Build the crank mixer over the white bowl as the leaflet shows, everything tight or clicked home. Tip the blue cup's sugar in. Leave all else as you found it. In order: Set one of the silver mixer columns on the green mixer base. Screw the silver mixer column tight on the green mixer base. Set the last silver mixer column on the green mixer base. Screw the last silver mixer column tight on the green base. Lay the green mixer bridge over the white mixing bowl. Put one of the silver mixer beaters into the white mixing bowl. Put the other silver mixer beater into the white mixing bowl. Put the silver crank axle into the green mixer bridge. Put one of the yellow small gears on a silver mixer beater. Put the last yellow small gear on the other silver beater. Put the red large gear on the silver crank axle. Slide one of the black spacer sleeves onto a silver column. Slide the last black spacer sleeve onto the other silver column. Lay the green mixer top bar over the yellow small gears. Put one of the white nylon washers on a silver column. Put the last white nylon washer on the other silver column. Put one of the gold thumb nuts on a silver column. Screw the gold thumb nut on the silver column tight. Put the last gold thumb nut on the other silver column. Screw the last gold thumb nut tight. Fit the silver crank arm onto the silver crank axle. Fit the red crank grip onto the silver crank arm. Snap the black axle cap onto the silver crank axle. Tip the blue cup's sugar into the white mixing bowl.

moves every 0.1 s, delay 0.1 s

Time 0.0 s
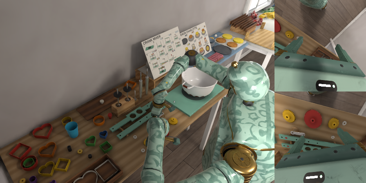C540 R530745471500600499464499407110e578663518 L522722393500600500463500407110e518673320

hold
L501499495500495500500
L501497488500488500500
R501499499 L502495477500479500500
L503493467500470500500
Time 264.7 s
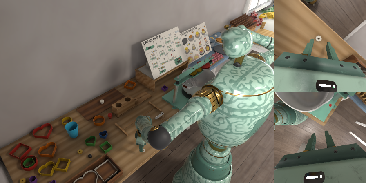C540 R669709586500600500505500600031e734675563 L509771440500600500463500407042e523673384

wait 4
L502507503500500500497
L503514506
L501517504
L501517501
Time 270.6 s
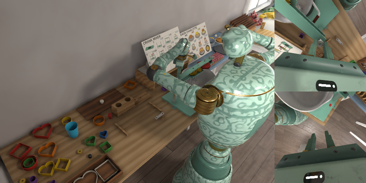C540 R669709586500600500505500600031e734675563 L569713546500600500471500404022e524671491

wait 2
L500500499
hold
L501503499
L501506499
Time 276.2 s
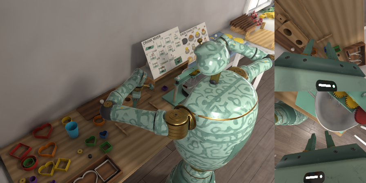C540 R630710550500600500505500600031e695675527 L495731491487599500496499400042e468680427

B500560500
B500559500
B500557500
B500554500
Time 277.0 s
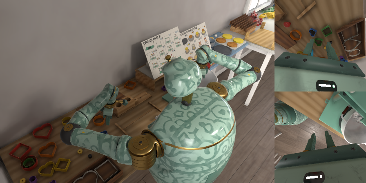C540 R594709516500600500505500600031e659675494 L459731457488599500496500400042e432680393

B500529500
B500523500
B500517500
B500510500
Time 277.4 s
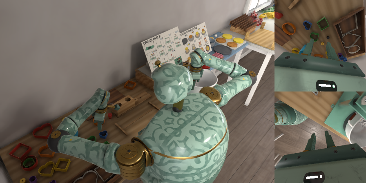C540 R583709507500600500505500600031e649675485 L448731447488599500496500400042e423680384

hold
hold
L494502496500499501500
L483506490500498501500
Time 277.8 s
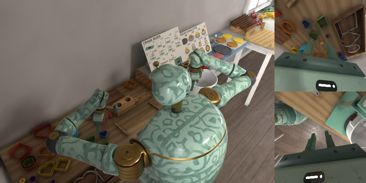C540 R582710506500600500505500600031e647675483 L447731446487599500496500400042e421680382

L471510484500496502500
L463513481500495503500
L459515478500495503500
L456516476500494503500
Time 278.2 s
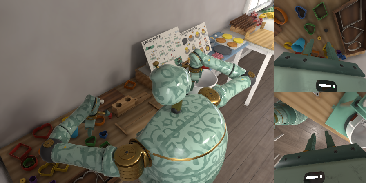C540 R582709506500600500505500600031e647675483 L434736439484599499503499400042e418681373

L455516476500494504500
L455516476500494504500e498506471
L456516475500494504500e500508474
L456516475500493504500
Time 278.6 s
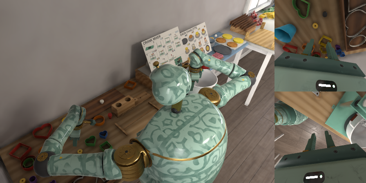C540 R582709506500600500505500600031e647675483 L414744428480598497512500401042e417683359

L455515476499494504500
L455516476499494504500
L455516476500494504500
L455515476500494504500
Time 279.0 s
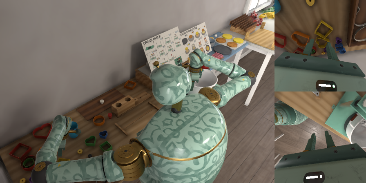C540 R582709506500600500505500600031e647674483 L394751417475597494522500402042e417685350

L456515476499494504500
L456516476499494504500
L456516476499494503500
L456515476499494503500
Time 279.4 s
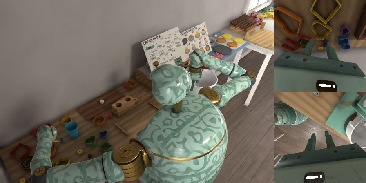C540 R582709506500600500505500600031e647674483 L374758406471595490531500405042e418688347

L459515478499494504500
L465513482500495504500
L474509487500497503500
L484505492500498502500
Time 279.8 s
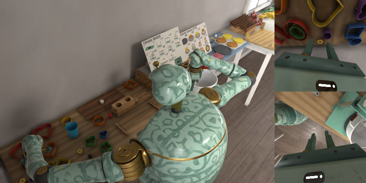C540 R582709506500600500505500600031e647674483 L358764397468594487538500408042e418691350

L493502496
L498500500
hold
hold
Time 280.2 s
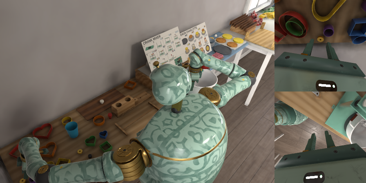C540 R582709506500600500505500600031e647674483 L354765395467593486540500408042e418692351

hold
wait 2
L493500495
L485502491
L484512491
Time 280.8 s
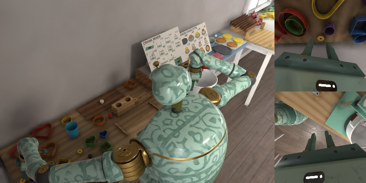C540 R582709506500600500505500600031e647674483 L353765394467593486540500408042e418692352

L488522492
L494525496500500500500
L498521499
L500516500
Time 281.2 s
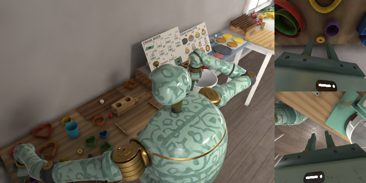C540 R582709506500600500505500600031e647674483 L347775391467593486540500408042e420697358

L500511500
L500506500
hold
hold
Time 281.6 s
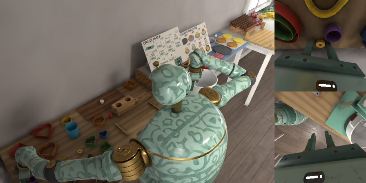C540 R582709506500600500505500600031e647674483 L347779391467593486540500408042e421700361

L501499500500500500460
L501499500500500500460
L500500500500500500472
hold
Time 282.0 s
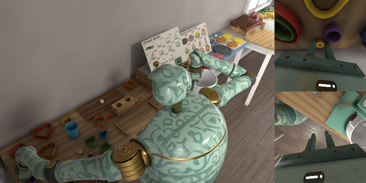C540 R582709506500600500505500600031e647674483 L347779391467593486540500408028e421700361

hold
hold
L500491500
L501481501
L509472504
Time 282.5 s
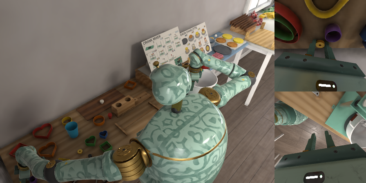C540 R582709506500600500505500600031e647674483 L347778391467593486540500408028e421699360

L519469509
L530472515500499500500
L539477520
L542479522
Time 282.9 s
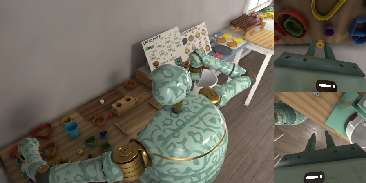C540 R582709506500600500505500600031e647674483 L355765395466593486540501408028e418691351

L542479522500499499500e498493497
L542479522e499495500
L543479523500499499500
L543479523
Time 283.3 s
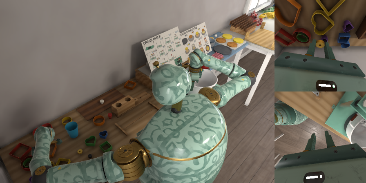C540 R582709506500600500505500600031e647674483 L373756405467593486541500409028e418688347

L542480523500499500500
L542479523e497487517
L543479523500499499500e497484521
L543479523e498481525
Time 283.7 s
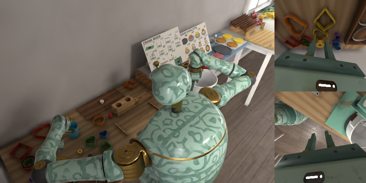C540 R582709506500600500505500600031e647674483 L390748414467593486542501409028e417683352

L543479523499499499500e499482527
L543478523e501481530
L543479523500499500500e503482531
L543479523
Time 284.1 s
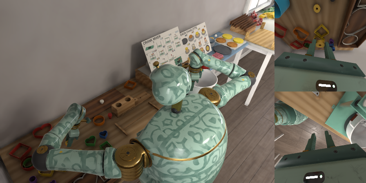C540 R582709506500600500505500600031e647675483 L411738425467593485543500410028e416675363

L542479522500499499500
L542478523
L542479523500499500500
L542479522500499500500
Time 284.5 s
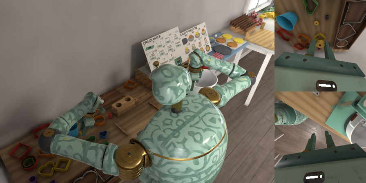C540 R582709506500600500505500600031e647674483 L427730434468593484544500410028e419669378

L542479522e517482535
L542479522e519483534
L542479522500499500500
L541479522
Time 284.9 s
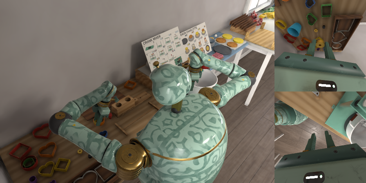C540 R582710506500600500505500600031e647675483 L448719446468593484545500411028e426662394

L541480522
L538481520501499499500
L533484517
L524488512
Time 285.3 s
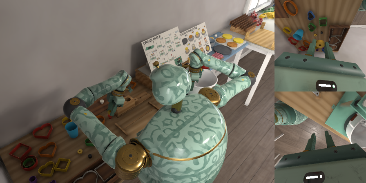C540 R582709506500600500505500600031e647675483 L466711455468593483546500411028e438656408

L515492508
L507496503
hold
hold
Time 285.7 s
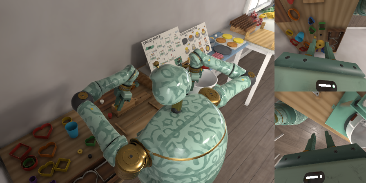C540 R582710506500600500505500600031e647675483 L473707459468593483546500411028e444654413

hold
hold
B500498500
B500494500
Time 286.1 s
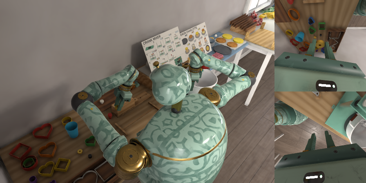C540 R582709506500600500505500600031e647675483 L473707459468593484546500411028e444654413

B500490500
B500485501
B500481501
B500477500
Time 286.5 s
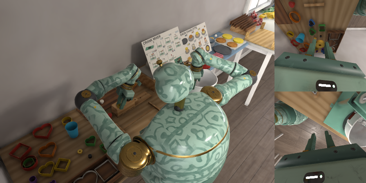C540 R586709510500600500505500600031e650675486 L477707463469593484547500411028e447654416

B500473500
B500469501
B500465501
B500462501
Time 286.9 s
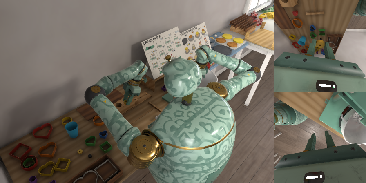C540 R595709518500600500504500600031e659675494 L486707471469593484547500412028e456654424

B500460501
B500457501
L500499500 B499454501
B499453501
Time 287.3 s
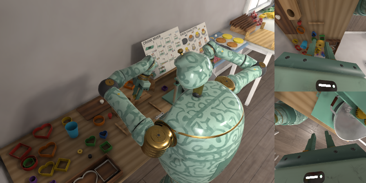C540 R608709531500600500504500600031e672675507 L499707484469593483547500412028e469654436

B500451501
B500451501
B500450501
B500449501
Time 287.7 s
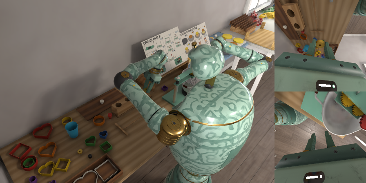C540 R622710544500600500504500600031e687675521 L513707497469593483547500412028e484654450

B500450501
B500451502
B500451502
B500452501
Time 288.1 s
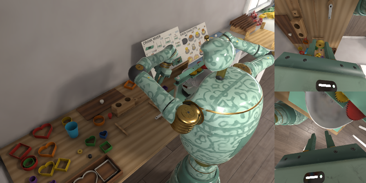C540 R639709561500600500503500600031e703675537 L531707513469593483548500412028e501654465

B500455501
B500457501
B500459501
B500462501
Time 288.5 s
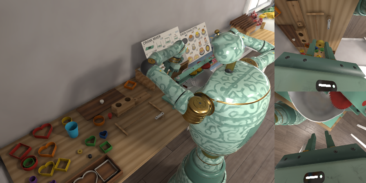C540 R653710575500600500503500600031e717675551 L545707527469593483548500412028e515654478

B499465501
B499468500
B500472500
B500475501
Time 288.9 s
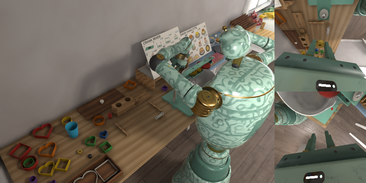C540 R665710585500600500503500600031e729675562 L557707537469593483548500412028e527654489

B500480501
B500484500
B500488500
B500493500
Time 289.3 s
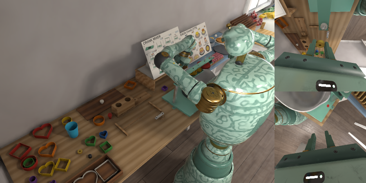C540 R670710591500600500503500600031e735675569 L562707542469593483548500412028e534654495

hold
hold
hold
hold
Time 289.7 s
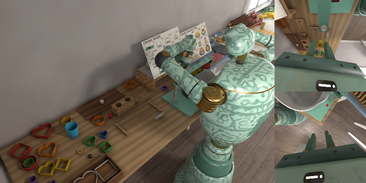C540 R671709592500600500503500600031e737675570 L563707543469593483548500412028e535654497

hold
L502503500
L504506501
L505506501
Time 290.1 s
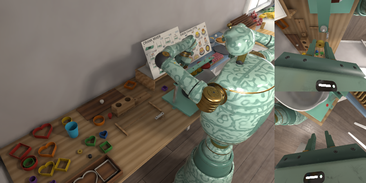C540 R671709592500600500503500600031e737675570 L563708544469593483548500412028e535654497

L504504501
L502502500
hold
hold
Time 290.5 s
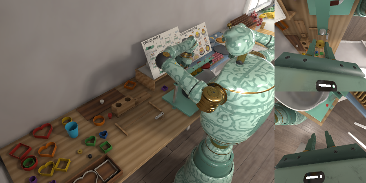C540 R671710592500600500503500600031e737675570 L565710544469593483548500412028e536656498

hold
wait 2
L507500503
L512502506
L511505504
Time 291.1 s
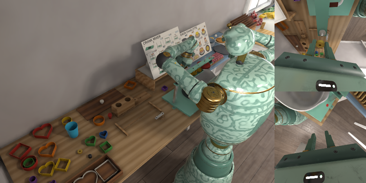C540 R671709592500600500503500600031e737675570 L567710545469593483548500412028e537656499

L506507502
L502505500
hold
hold
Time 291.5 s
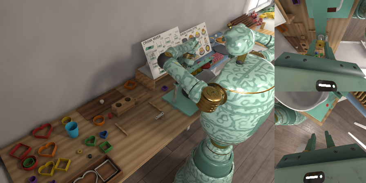C540 R671709592500600500503500600031e737675570 L569712546469593483548500412028e539657501

hold
L499500500
hold
L500503500
L500505500
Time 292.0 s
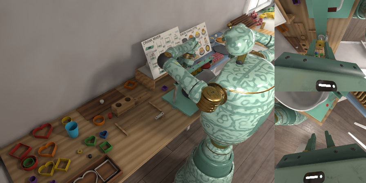C540 R671709592500600500503500600031e737675570 L569713546469593483548500412028e539658501

L500504499
L500502500500501500500
L500501500
hold
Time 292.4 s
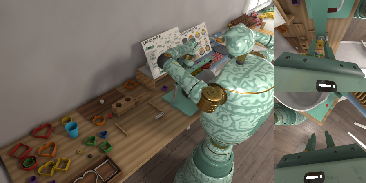C540 R671709592500600500503500600031e737675570 L569714546469593483548500412028e539659501

L500500500
L500503500
L500506500
L500505500
hold
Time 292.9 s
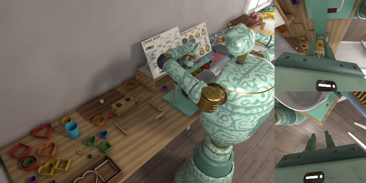C540 R671709592500600500503500600031e737675570 L569716546469593483548500412028e538660501

hold
hold
L500500500500500500517
hold
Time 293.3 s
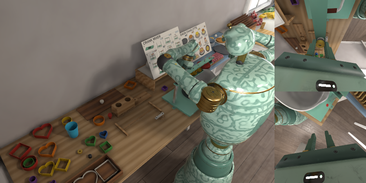C540 R671709592500600500503500600031e737675570 L569716546469593483548499412029e538660501

L500499500
hold
L500499499501500499500
L500499500504500494500
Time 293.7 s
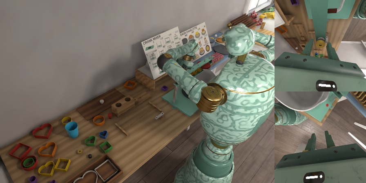C540 R671709592500600500503500600031e737675570 L569716546469593483548500412045e539660501

L501499500506500489500
L500500499507500487500
L500501499507500486500e479524483
L501501500507499485500
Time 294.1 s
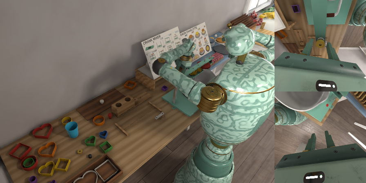C540 R671709592500600500503500600031e737675570 L569716546482598490547500412045e532664496

L500501500507499487500
L500501500505500492500
L501502499
hold
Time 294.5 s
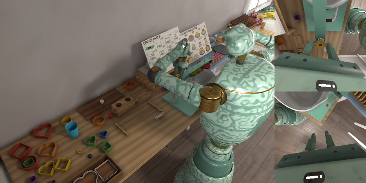C540 R671709592500600500503500600031e737675570 L569716546500600500548500412045e525674490

hold
L500499500
hold
L500500500500497500500
L500500500500481500500
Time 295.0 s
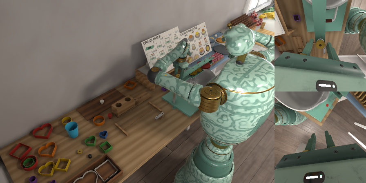C540 R671709592500600500503500600031e737675570 L569717546500600500548500412045e525674490

L500499499500463500500
L500499499500456500500
L500500500500455500500
L500500500500455500500
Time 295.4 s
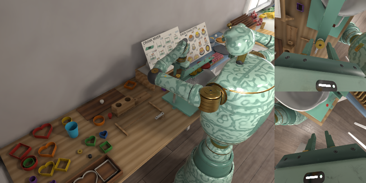C540 R671709592500600500503500600031e737675570 L569717546500600500582500443045e526677490

L501500499500455500500e501502501
L501500499500454500500e500498500
L500500500500455500500
L500500500500455500500e500499500
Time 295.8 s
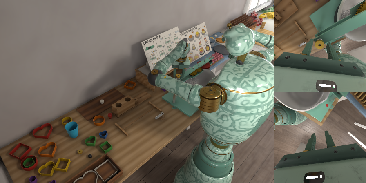C540 R671709592500600500503500600031e737675570 L569717546500600500600500500045e526678490

L500500500500455500500
L500499499500455500500e500497501
L500499499500458500500
L500499499500474500500
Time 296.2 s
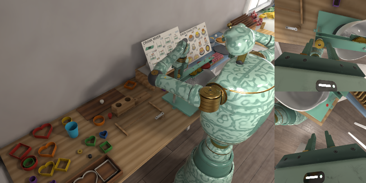C540 R671710592500600500503500600031e737675570 L569717546500600500571500571045e526679490

L500500500500491500500
L500500500
L500500500500501500460
L500500499500501500460
